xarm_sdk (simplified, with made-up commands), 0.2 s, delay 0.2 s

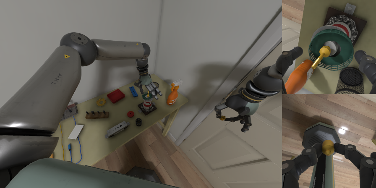R 433 -340 234, 0 0 -100, -37 -93 0, 13, tips 0 -18 145, 23 78 146, 0 13 145, -23 77 145. L 603 51 155, -21 -22 -95, 51 81 -30, 83, tips 0 51 145, 23 -102 130, 0 -50 147, -23 -103 129. Base. Head 10 46. Camera 135 12 640, 68 12 -72, 17 -98 0
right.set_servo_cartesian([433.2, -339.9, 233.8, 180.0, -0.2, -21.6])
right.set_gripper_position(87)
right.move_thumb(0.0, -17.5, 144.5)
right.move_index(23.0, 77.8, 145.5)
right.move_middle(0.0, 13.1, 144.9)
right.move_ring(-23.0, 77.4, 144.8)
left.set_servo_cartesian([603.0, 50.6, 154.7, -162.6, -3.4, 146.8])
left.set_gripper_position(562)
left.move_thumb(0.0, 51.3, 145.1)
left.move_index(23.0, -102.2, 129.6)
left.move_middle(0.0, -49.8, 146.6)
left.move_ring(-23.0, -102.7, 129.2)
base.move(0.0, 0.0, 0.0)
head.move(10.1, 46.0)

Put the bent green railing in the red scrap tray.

right.set_gripper_position(0)
right.move_thumb(0.0, -2.0, 138.2)
right.move_index(23.0, 78.4, 144.7)
right.move_middle(0.0, -11.4, 131.3)
right.move_ring(-23.0, 77.4, 144.7)
left.set_servo_cartesian([603.0, 50.7, 152.5, -162.6, -3.3, 146.9])
left.set_gripper_position(422)
left.move_thumb(0.0, 41.3, 145.1)
left.move_index(23.0, -102.6, 129.4)
left.move_middle(0.0, -38.8, 146.6)
left.move_ring(-23.0, -102.2, 129.5)
base.move(-0.1, 0.1, 0.0)
head.move(10.0, 46.0)
